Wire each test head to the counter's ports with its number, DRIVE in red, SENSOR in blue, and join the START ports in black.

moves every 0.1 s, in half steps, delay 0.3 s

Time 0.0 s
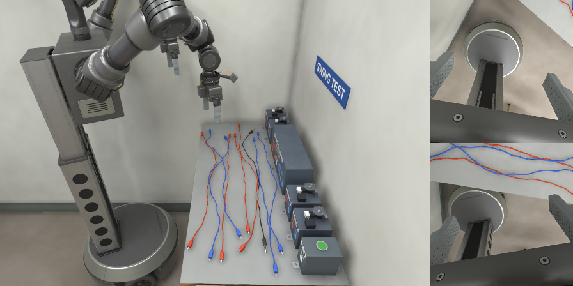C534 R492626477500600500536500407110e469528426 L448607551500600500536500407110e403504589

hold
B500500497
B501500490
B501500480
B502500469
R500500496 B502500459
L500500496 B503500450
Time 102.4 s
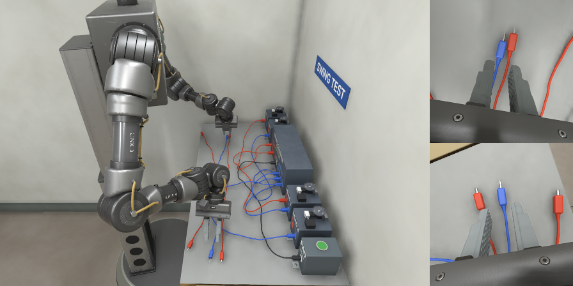C534 R490696389492587451401500516026e438630366 L508695557503591542600500492019e443639578

hold
hold
hold
L500500500
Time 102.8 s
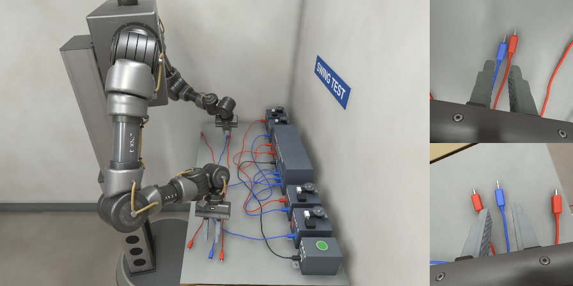C534 R490696389492587451401500517026e438630366 L508695556503591542600500493019e443639578

hold
hold
L494522495491504500494
L490542493484506501500
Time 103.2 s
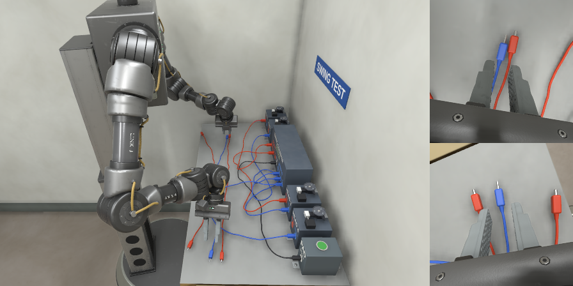C534 R490696389492587451401500517026e438630366 L508695556503591542600500492019e443639578

L491550496484506501500
L496540503
L499530506
L501522507500500500494
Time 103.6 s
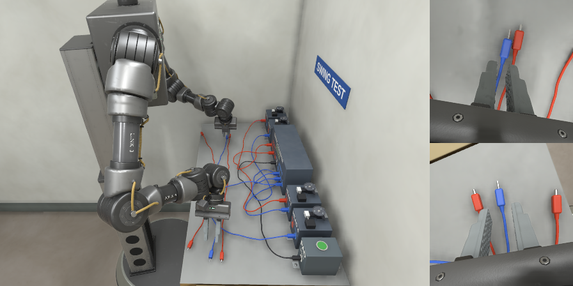C534 R490696389492587451401500517026e438630366 L507701556504594535599500490013e438641575

L504514504
L505506503
hold
L504502502500500500497
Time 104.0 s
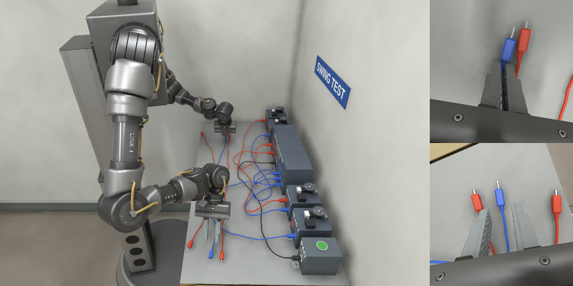C534 R490696389492587451401500517026e438630366 L507706557504594534599500489004e437641573

hold
L502502501500500500504
hold
L502502501
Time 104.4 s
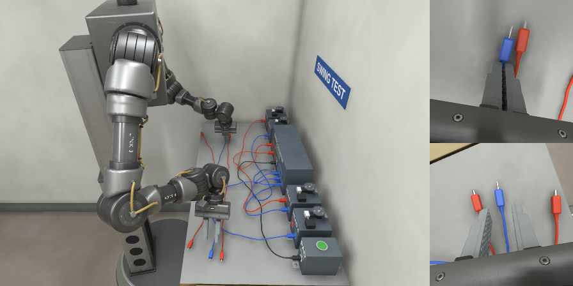C534 R490696389492587451401500517026e438630366 L508706557504594534599500489002e438642573

hold
hold
L502490501
L499480502
L492472503
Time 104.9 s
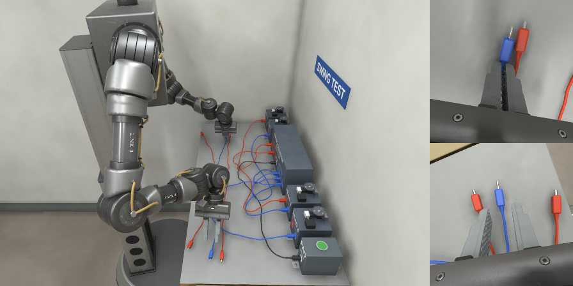C534 R490696389492587451401500517026e438630366 L508706557504594534599500489003e438642573

L483474503
L477490502
L477512502
L484524496
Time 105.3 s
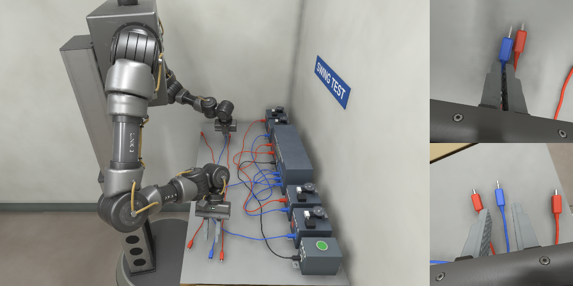C534 R490696389492587451401500517026e438630366 L507702557504594534599500489003e437641575

L493526492
L497516483
L499508479500500500512
hold
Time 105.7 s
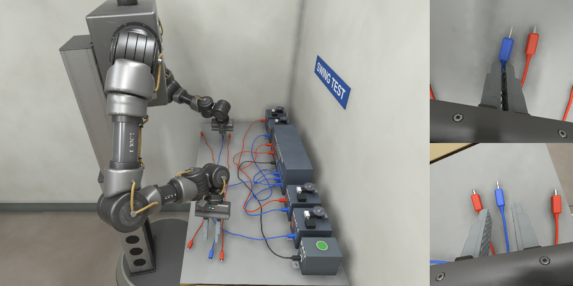C534 R490696389492587451401500517026e438630366 L503704557504594534599500489003e435641576

L499502493
hold
L500498500
L500486500
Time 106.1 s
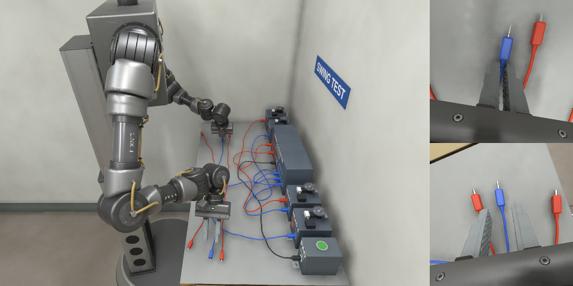C534 R490696389492587451401500517026e438630366 L503706554504594534599500489015e436641575

L500474500498500499510
L500466500
L499464502500500500500
L500466500
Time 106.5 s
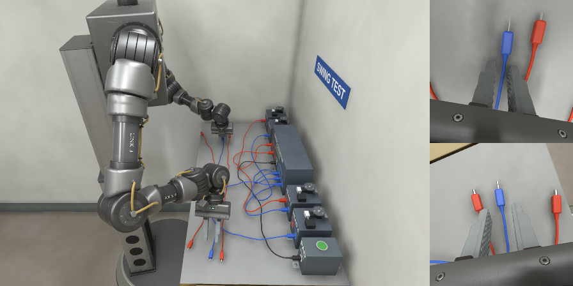C534 R490696389492587451401500517026e438630366 L503704554504594534599500489022e435641575

L500470500
L500482500
hold
hold
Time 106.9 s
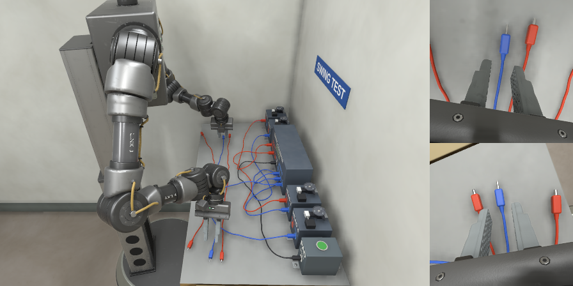C534 R490696389492587451401500517026e438630366 L503698554504594534599500489025e436641577

hold
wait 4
R499516488500504500500 L504510511512494499500
R497532479500508500500 L505522522523488498500
R497540474 L507532535528486498500
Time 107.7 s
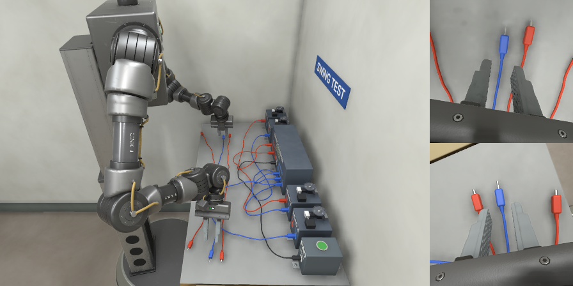C534 R490696389492587451401500517026e438630366 L503696554504594534599500489025e436641577

R497538479500504500500 L505536534523490498500
R497530483 L502534528
R495522487 L500528518504498500500
R497512492 L497516510
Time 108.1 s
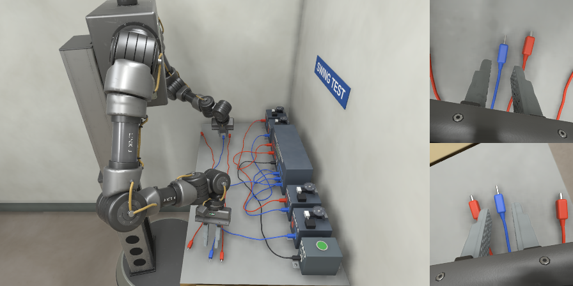C534 R490701385490587451402500520026e436631367 L504701558502588547600500496025e444638580

hold
hold
R500500500500500500474 L502500501500500500474
L500500500
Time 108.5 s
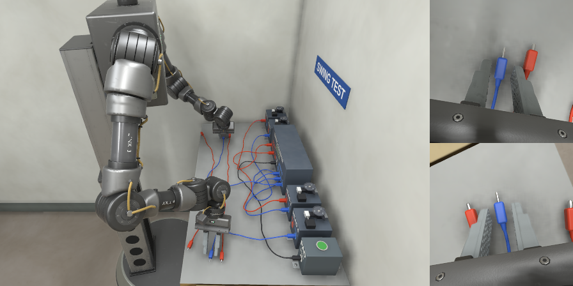C534 R489705383490587451402500521026e435631368 L504705561501587550600500498025e444638580

R500500500
hold
hold
hold
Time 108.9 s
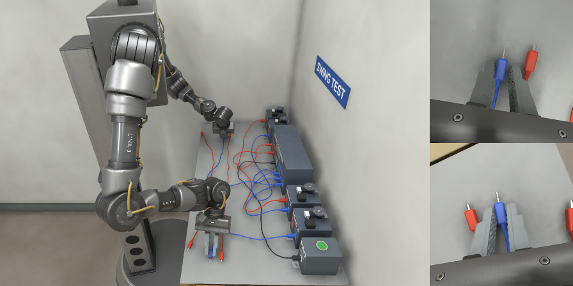C534 R489705383490587451402500521011e435631368 L504705562501587550600500498011e444638580

R509476500500486500500 L507478499496512500500
R517452502500472500500 L513458500491522500500
R528440507500460500500 L524446501488532501500
R535448515499458502500 L528450503487534503500
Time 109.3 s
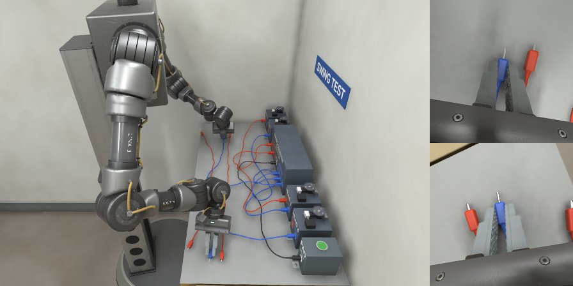C534 R490705383491587451402500519011e436631367 L504704561502587549600500496011e444638580

R549460527499458502500 L537458503487536503500
R559472538500458500500 L544468506487536503500
R568482552500458500500 L550478507489536504500
R570488557500458500500 L551484510491536504500
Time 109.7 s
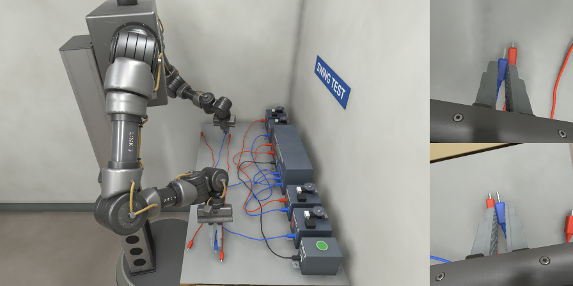C534 R496694386504586450400500492011e441627360 L509695562511591540597500474011e439638583

R566492564500458500500 L548488511491536504500
R559494570502458501500 L546490511494538504500
R552494575502458501500 L540494513496538503500
R548494579502458501500 L538494514496538503500
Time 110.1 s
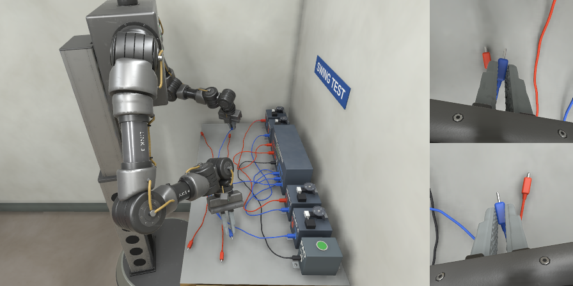C534 R509691396518586453407500464011e453628362 L519691563517594530588500452011e438641576

R544494582500458500500 L535494515496538503500
R543494584500458500500 L530494515497538501500
R540494587500458500500 L530494517500538500500
R538496590502458501500 L528496516500538500500
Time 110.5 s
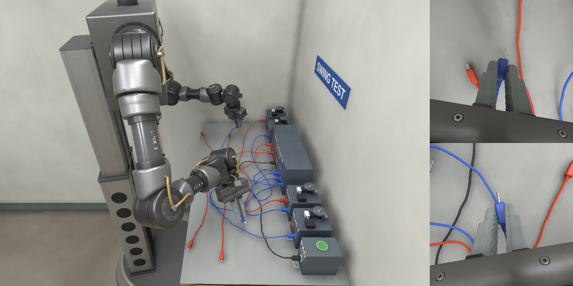C534 R518690411530587460420499440011e463631368 L526690566521595523573500431011e438643569

R536496594502458501500 L529496519501538498500
R537498596502458501500 L527496518501538498500
R536498603500458500500 L526498520502538496500
R536500607500458500500 L526500520503538495500
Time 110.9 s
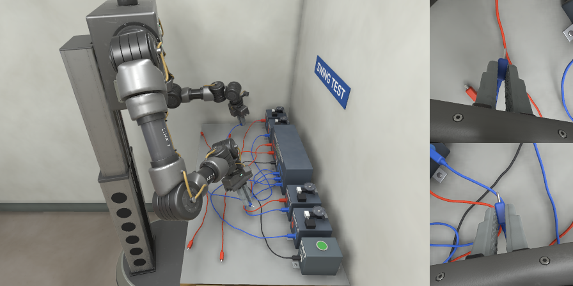C534 R526689428540587469440499420011e473632375 L532689569527595516553500415011e440643563

R536502612500458500500 L525502521504536493500e515496505
R535504618502460501500 L527504522503536490500e513496513
R532508621502462501500 L526506524503534486500
R533510622502464501500 L525510526502534483500
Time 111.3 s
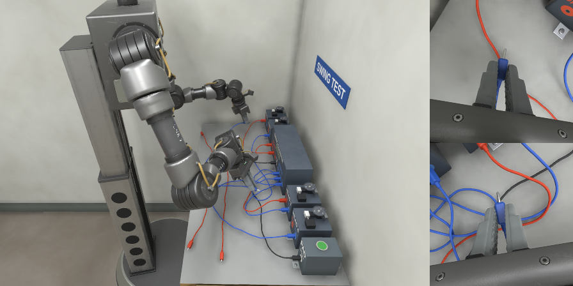C534 R533690449547586481464499407011e484633386 L537689573533594510530500405011e443643562

R535514618502468501500 L528516525503532481500
R539520611502470501500e565476586 L533522523501532480500
R544528578500478500500e560472568 L541530516501522485500
R549534545500488500500 L547534510500512491500
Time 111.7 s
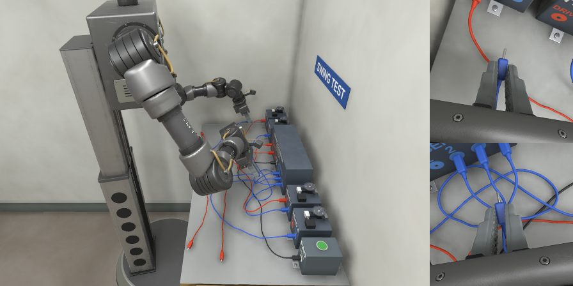C534 R539692472549587493487499401011e495633402 L542691578544590504508500400011e444642567

R535526515502496501500 L535524502
hold
L499500497
R496498498
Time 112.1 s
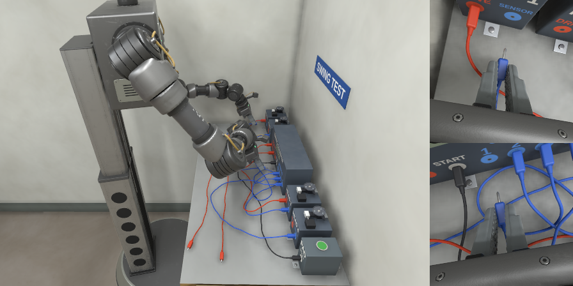C534 R547697483550587498497499400011e504628412 L550697580550587499497500400011e448640572

hold
hold
hold
R500502500
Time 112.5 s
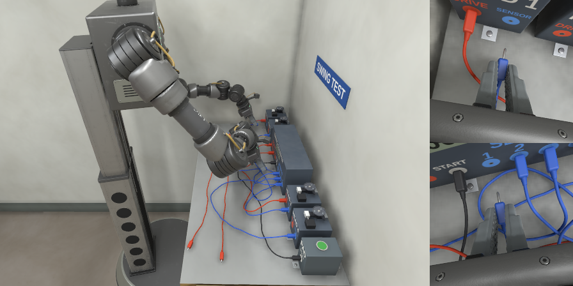C534 R547697483550587499498500400011e504628412 L550697580550586499498500400011e448640572

hold
hold
hold
hold
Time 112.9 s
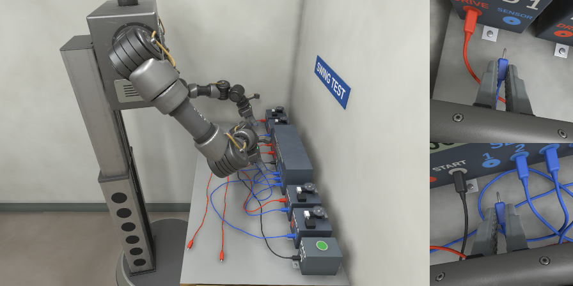C534 R547698483550587499497500400011e504628412 L550697580550587499498500400011e448640572

R513498500 L514498498
R527498500 L526498497
R537498498 L535498497
R537500498 L534500499
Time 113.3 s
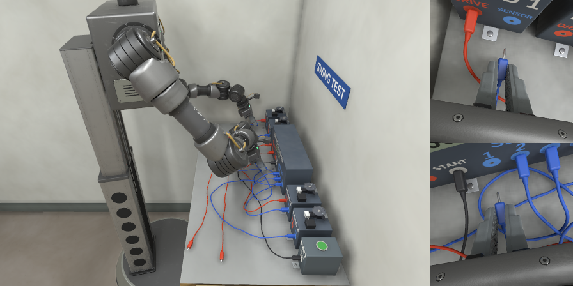C534 R548697483550587499498500400011e505628412 L550697580550587499498500400011e448640572

R530498497 L530500499
R522498500 L521498497
R514500498 L514498498
R512500499 L512498499
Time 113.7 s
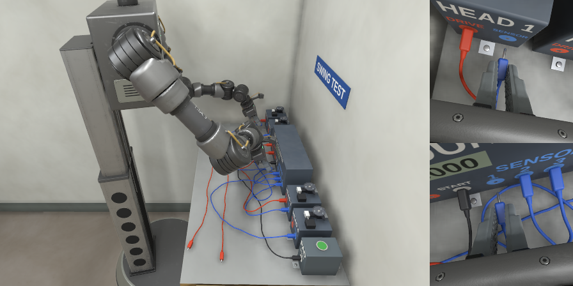C534 R555697483550587499497500400011e507626414 L557697580550587499498500400011e455638572

R512500499 L511500501
R513500500 L513500500
hold
hold
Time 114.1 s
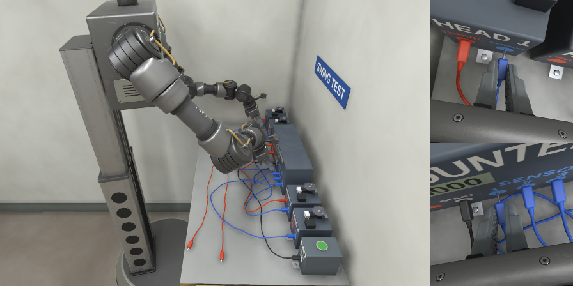C534 R557697483550587499497500400011e507626415 L559697580550587499498500400011e457637572

hold
hold
R509502500501500498500 L509500500499502497500
R518502500499500497500 L516500499
R522502500 L523500498
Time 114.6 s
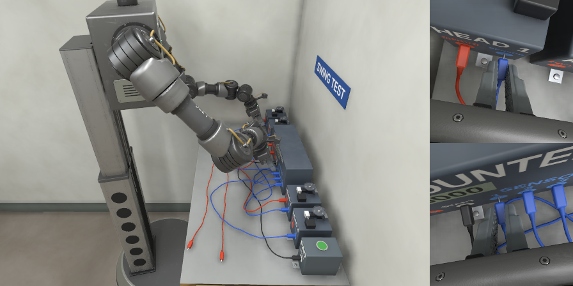C534 R558697482550587499497500400011e508625415 L560697580550587499498500400011e459636572

R524502501499500497500 L525500499500500496500
R524502501 L525500499
R526502502502500496500 L525500499
R529502501 L528500498
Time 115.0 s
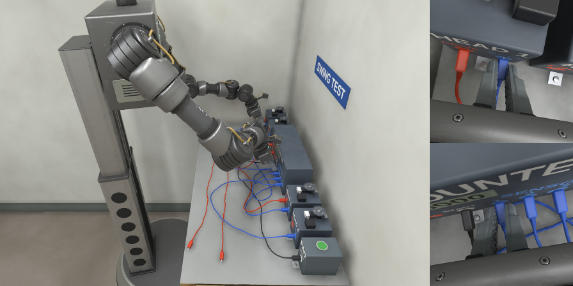C534 R559697482550586498497499400011e509625416 L562697580550587499497500400011e461635572

R530502502 L530500499
hold
hold
R521502502 L521500499
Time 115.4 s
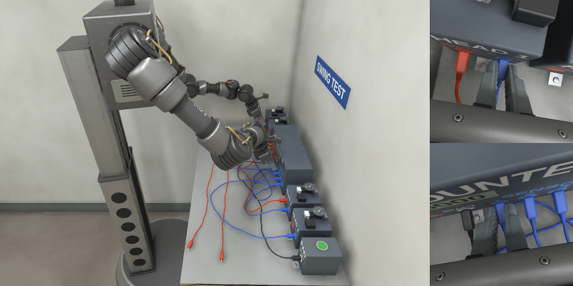C534 R559697482550587498498499400011e509625416 L562697580550587499497500400011e462635572

R513502502502502496500 L512500499499500497500
R504500502501502498500 L504500500
R497500501e502498496 L498500499498500499500
R497500501502500501500e504496497 L498500499
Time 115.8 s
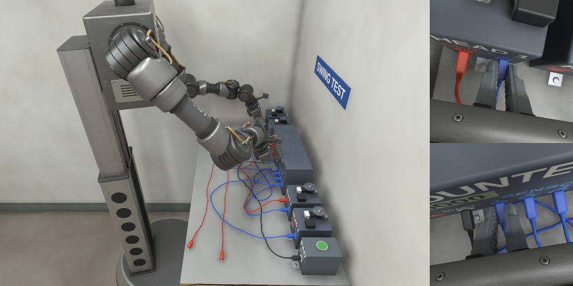C534 R559697482550587498498499400011e508625416 L562697580550587499497500400011e461635572

R497500501 L498500499500500500500
L497500501
hold
R496500503
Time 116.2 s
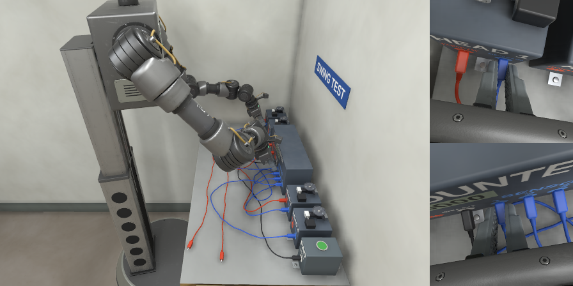C534 R559697482549587498497500400011e509625415 L562697580550587498497500400011e460636572

R496502503500500500511 L496500500500500500511
hold
hold
hold
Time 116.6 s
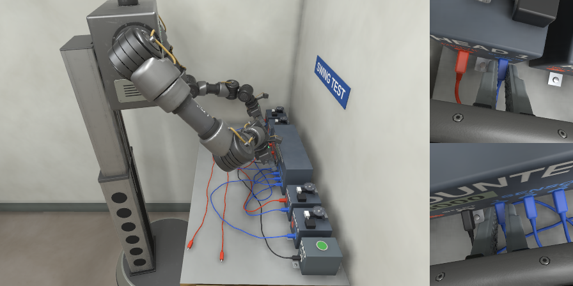C534 R559697482550587498497500400011e509624415 L562697580550586498497500400011e460636572

R498498499 L496500500
hold
R499498497 L496498498
hold
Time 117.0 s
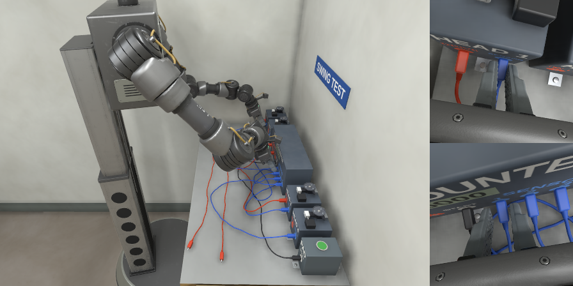C534 R559697483550587499497500400022e509625416 L562697580550586498497500400015e459636572

R491486500 L494488499
R471462499 L478466500
R454446489503508499500 L460450500500494504500
R444450465507522499500 L448448497500482509500
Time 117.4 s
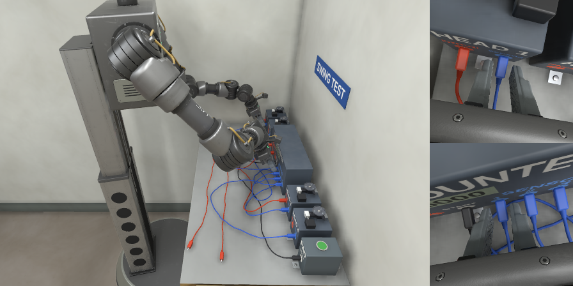C534 R558697483550587499497500400022e508625415 L561696580550586498497500400022e459636572

R444466446510534498504 L450462493499472511504
R452484436513538497500 L459480488498466513500
R460496436513540497500 L469494487497466514500
R464502437512540495500 L475502488496466516500
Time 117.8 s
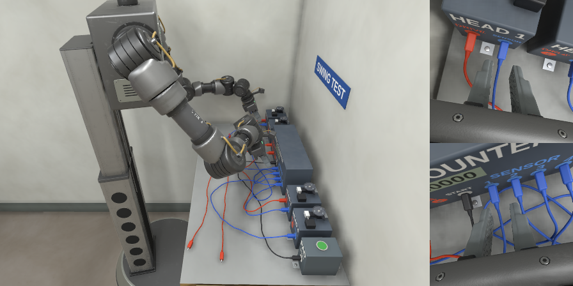C534 R549688478550587496486504401024e499631408 L552688579546588503507500400022e452639569

R464504437512540495500 L474504489497464514500
R463504435509538496500 L471504490496464512500
R462504432509540496500 L470502488496464512500
R460504431506540496500 L471502486495466511500
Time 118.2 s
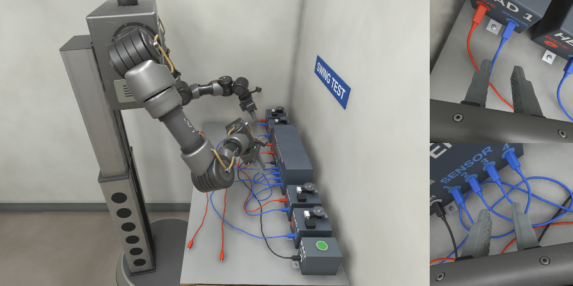C534 R542687465550586490461513409026e493633398 L547687577536593511529499404026e451641565

R461506429504540496500 L471504486496464509500
R460508427504540497500 L470506485496464509500
R460506424502542496500 L469504487496464507500
R456506422502542496500e464500460 L467504486497464505500
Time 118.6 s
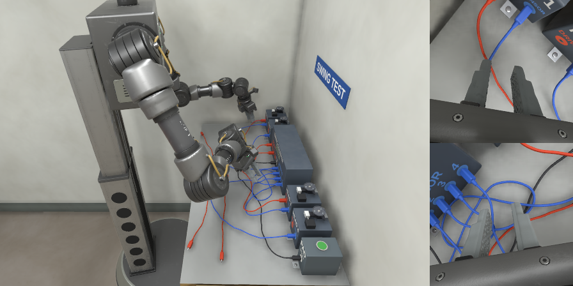C534 R534688452549585482439518423026e488633388 L541688574527595515551499414026e450641563

R456504422501540498500e461500463 L467504486498464504500
R454506421500540500500 L467504486498462504500
R453506419499542502500 L467504486497462501500
R452508416497542501500 L463508484499462502500
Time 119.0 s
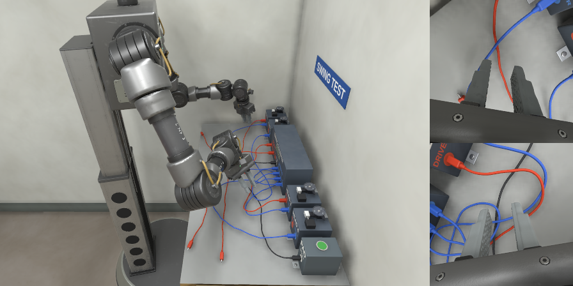C534 R527689438544585471421521442026e482632380 L535689571519596519570500429026e447642564

R451508413496542503500 L463508484500462500500
R450510412497540505500 L463508484503464499500
R446512406497540510500 L462510481504464497500
R443512403496538512500 L460512482508464497500
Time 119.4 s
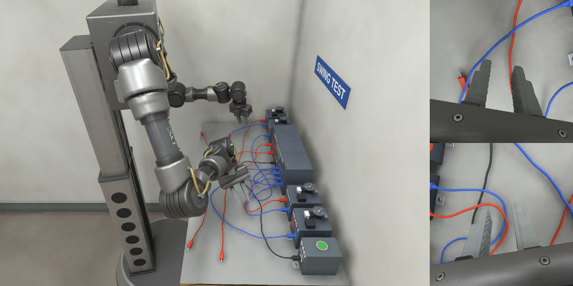C534 R518691422533585459408519465026e473631372 L529690568513597522586500448026e444642566

R442514400496536516500 L459514480511464496500
R444516401497534519500 L458516481515466496500
R449516410499530520500 L456518480516468495500
R455512424499526515500 L455518482518470495500
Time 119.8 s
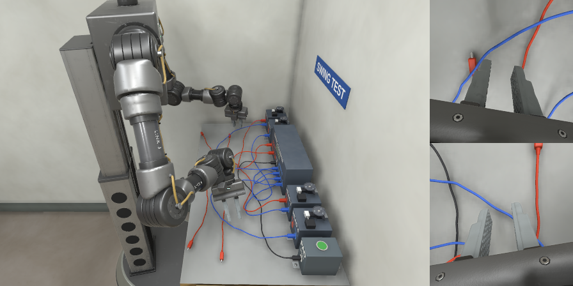C534 R508693403515586451401512490026e458630366 L521692565509595529595500470026e442641572

R469508449499518511500 L463514484514476498500
R486504475 L482508491
L495504497502494501500
hold
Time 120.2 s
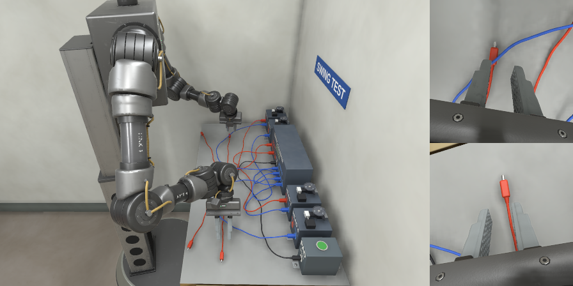C534 R499695388497587450400501508026e445630365 L513695561505591541599500489026e445638579

hold
hold
hold
hold
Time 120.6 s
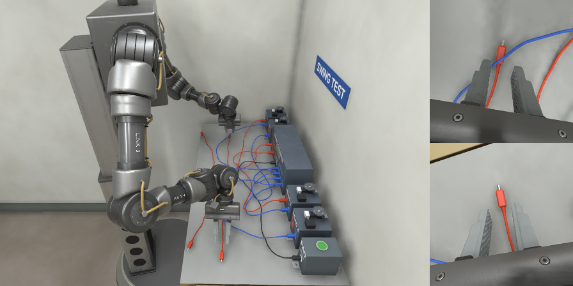C534 R499696387496586450400500508026e444630365 L512696561503591542600500492026e445638578

R500498500
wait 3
R497508496 L495504470500504500500
R497514492 L491512446500508500500
R497520487500502500500 L491528446500508500500
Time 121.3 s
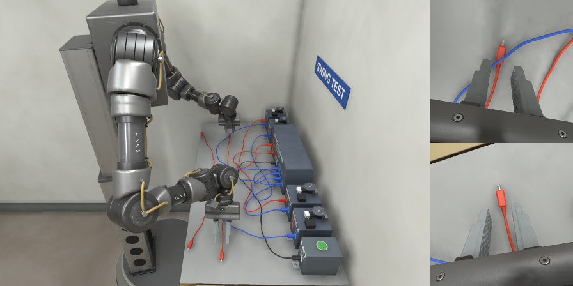C534 R499695387496586450400500508026e444630365 L512696561503591542600500492026e445638578

R500520487 L495544469
R499520488 L497548487500502500500
R500518491 L498540499
R497516492 L500522513
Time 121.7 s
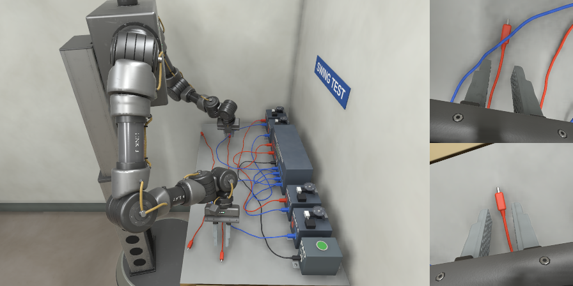C534 R498699385495586450400500509026e443631365 L511700553505591542599500488026e447639575

R499516493 L504508524
R497514492 L504500533
R499512493 L505500534
R498510495 L505500536
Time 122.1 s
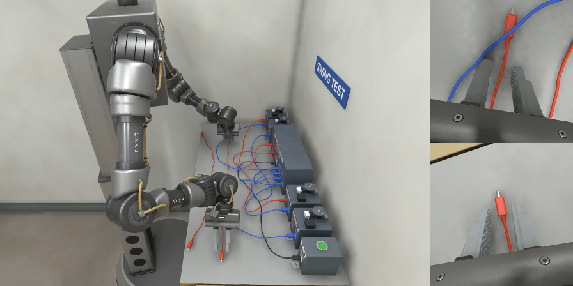C534 R498702383495586450400500509026e443631366 L511706554505591542599500488026e446640574

R500510496 L505500536
R500508496 L505500536
R500508496 L505500531
L503500521
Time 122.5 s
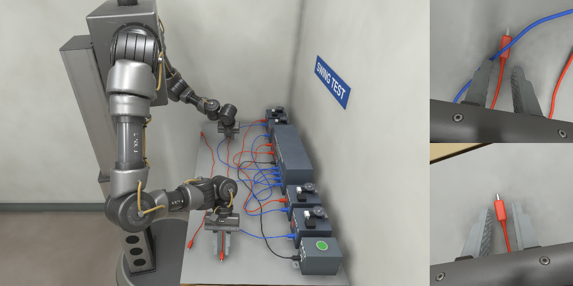C534 R498704382495586450400500509026e442631366 L512706561505591542599500488026e444639576

hold
hold
R500500500500500500474 L500498500500500500474
hold
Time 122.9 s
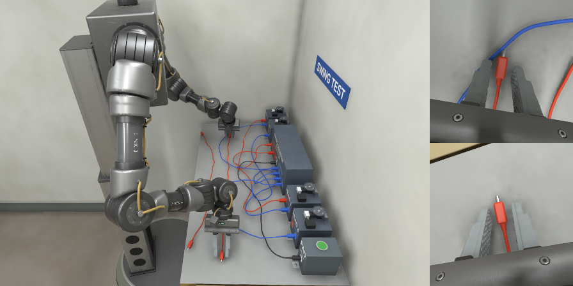C534 R498705382496586450400500509026e442631366 L513706565505591542599500488026e443639578

hold
hold
hold
hold
